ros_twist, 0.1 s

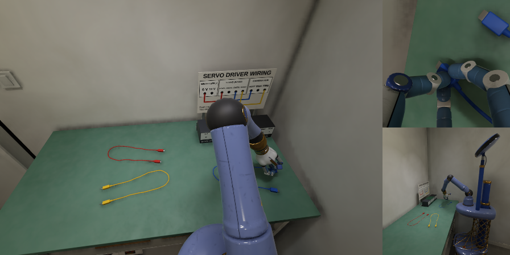R 437 -301 56, -15 -54 -82, 23 79 -57, 4, tips 0 -3 140, 13 4 145, -13 4 145. Base. Camera 23 140 752, 73 -9 -68, -12 -99 0

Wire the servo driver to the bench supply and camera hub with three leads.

twist: {linear: {x: 0.084, y: 0.051, z: 0.060}, angular: {x: 0.01, y: 0.00, z: 1.00}}
gripper: {position: 0.016}
thumb: {thumb_x: 0.000, thumb_y: 0.000, thumb_z: 0.000}
index: {index_x: 0.000, index_y: 0.000, index_z: 0.000}
middle: {middle_x: 0.007, middle_y: 0.004, middle_z: -0.011}
cmd_vel: {linear: {x: 0.000, y: 0.000}, angular: {z: 0.00}}
